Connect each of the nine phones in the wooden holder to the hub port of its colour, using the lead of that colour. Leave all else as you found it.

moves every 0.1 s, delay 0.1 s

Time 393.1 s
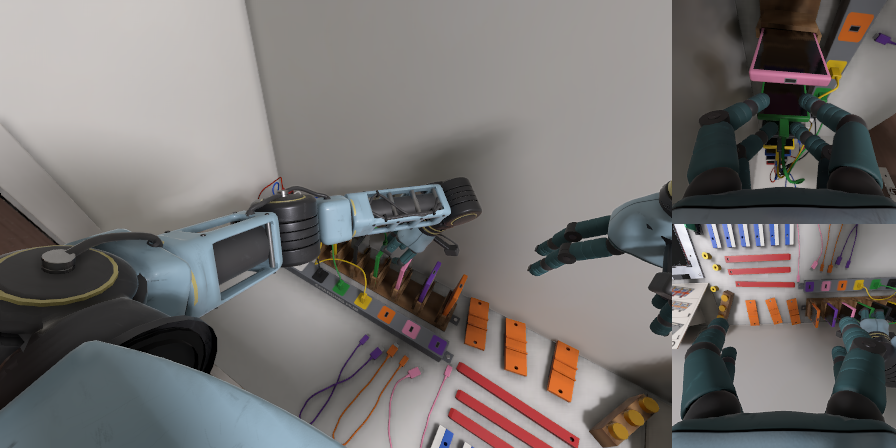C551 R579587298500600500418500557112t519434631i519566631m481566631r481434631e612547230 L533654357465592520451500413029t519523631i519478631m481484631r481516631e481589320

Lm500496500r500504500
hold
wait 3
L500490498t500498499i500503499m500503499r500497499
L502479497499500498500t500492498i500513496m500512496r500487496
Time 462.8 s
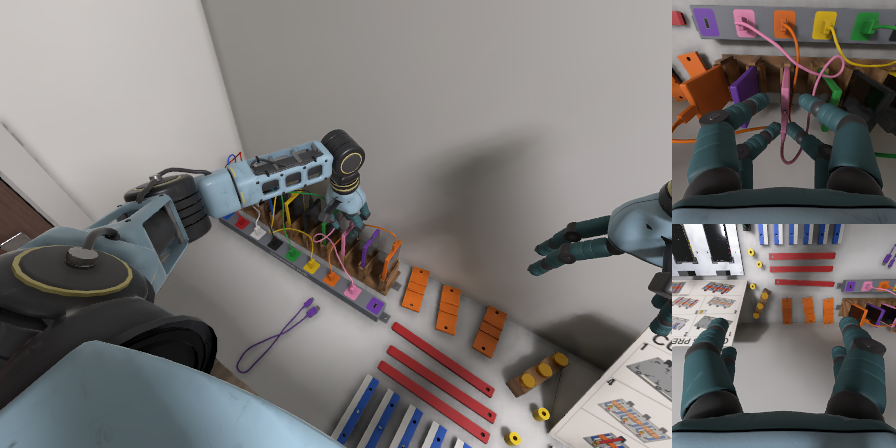C551 R579587298500600500418500557112t519434631i519566631m481566631r481434631e612547230 L507651373510599508418504556029t519523631i519477631m481491631r481509631e436587326

L495504493513500491500
L497503494509500493500
hold
hold
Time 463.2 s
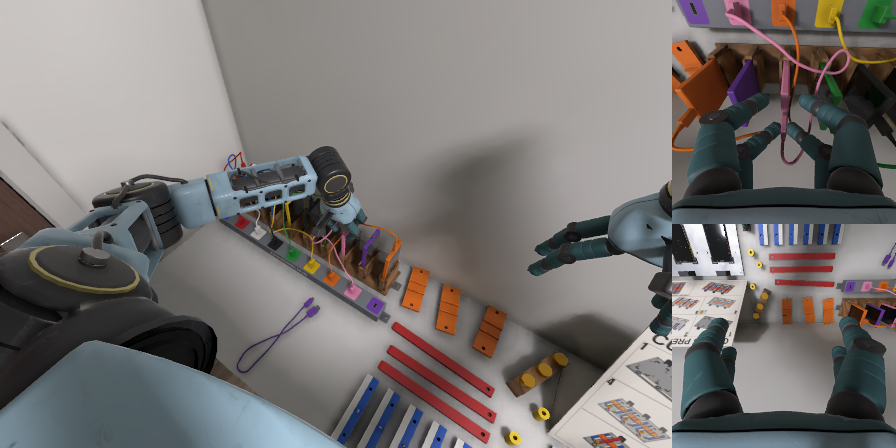C551 R579587298500600500418500557112t519434631i519566631m481566631r481434631e612547231 L506651371520596521418504557029t519523631i519477631m481491631r481509631e429587323

hold
hold
hold
hold
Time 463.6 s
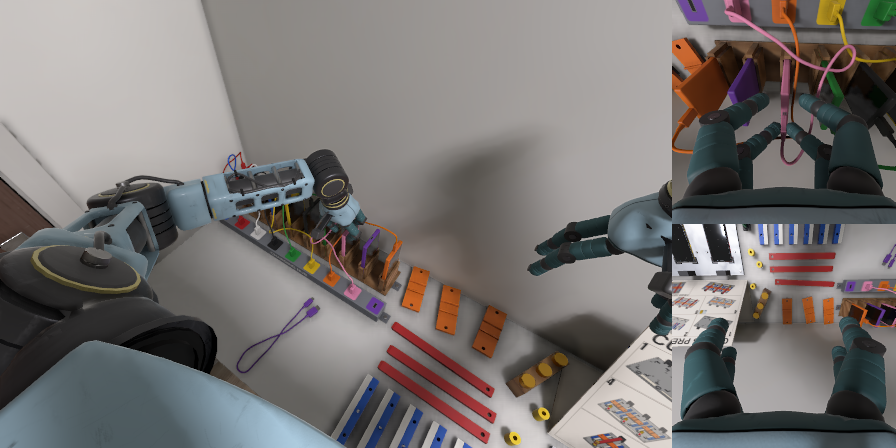C551 R579587298500600500418500557112t519434631i519566631m481566631r481434631e612547230 L506651371520596522418504557029t519523631i519477631m481491631r481509631e428587323

hold
L500501500
hold
L500502499
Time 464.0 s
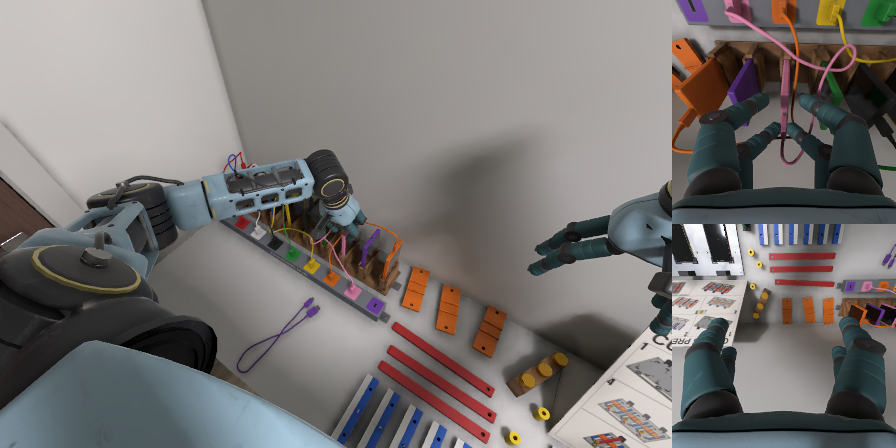C551 R579587298500600500418500557112t519434631i519566631m481566631r481434631e612547231 L506651371520596522418504557029t519523631i519477631m481491631r481509631e428587323

L499502497
L499502498
L499502499
hold
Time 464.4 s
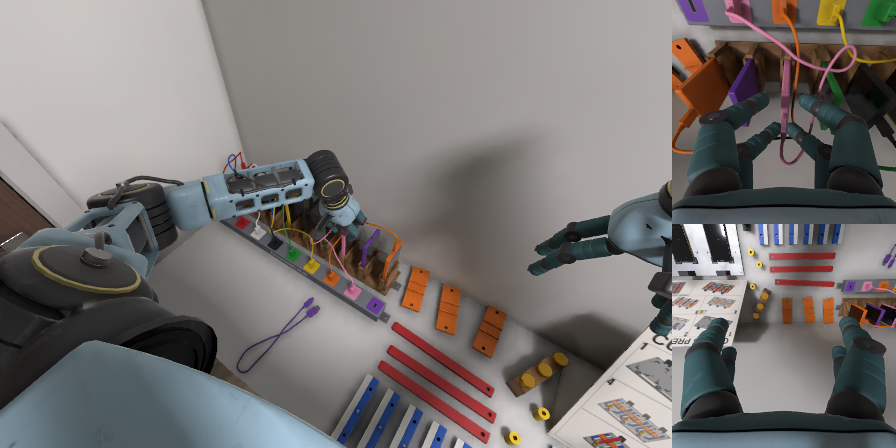C551 R579587298500600500418500557112t519434631i519566631m481566631r481434631e612547231 L506652371520595522418504557029t519523631i519477631m481491631r481509631e428587323

hold
L500502499500500501500
L500502498501500502500
L499505498501500503500
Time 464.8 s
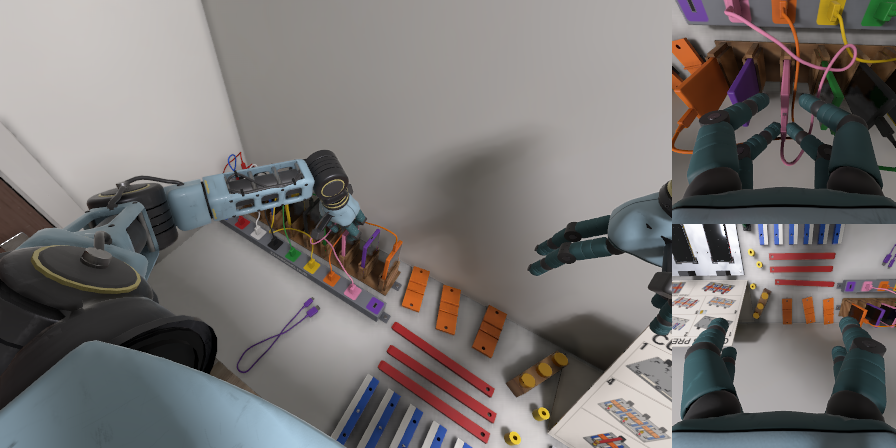C551 R579587298500600500418500557112t519434631i519566631m481566631r481434631e612547231 L506652371520595522418504557029t519523631i519477631m481491631r481509631e429587323

L499509498
L499511498500500502500
L499512498500500502500
L499509498
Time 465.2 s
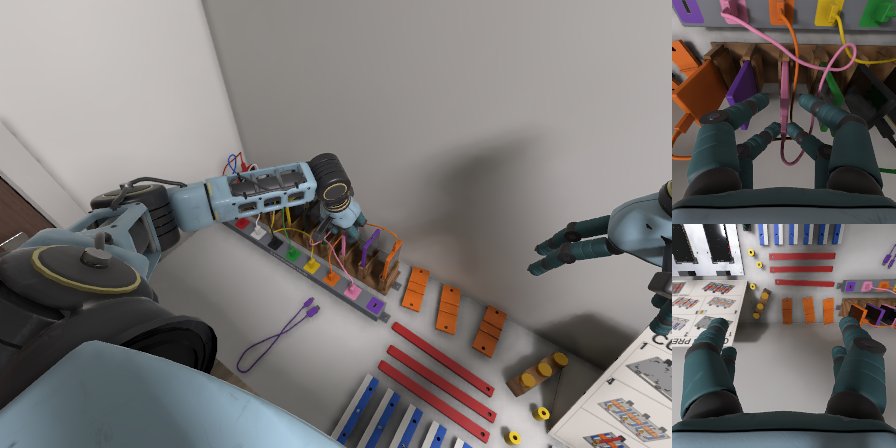C551 R579587298500600500418500557112t519434631i519566631m481566631r481434631e612547231 L506653371518595524418501557029t519523631i519477631m481491631r481509631e429588323

hold
hold
L500504500
L500501500
